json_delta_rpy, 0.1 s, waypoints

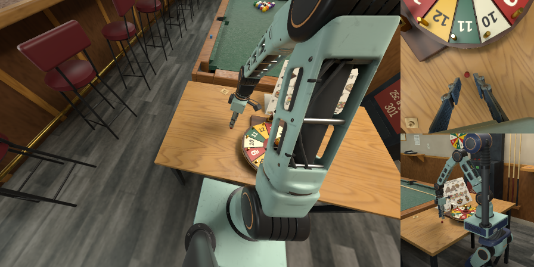R 454 78 69, 0 -1 -100, -98 21 0, 38. Base. Camera -14 151 660, 50 12 -86, 24 -97 0

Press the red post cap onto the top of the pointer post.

{"arm": {"position": {"x": 0.0, "y": -0.1, "z": -0.5}, "rotation": {"roll": 0.1, "pitch": 0.2, "yaw": -0.1}}, "base": {"forward": 0.0, "left": 0.5, "turn_left": 0.0}}
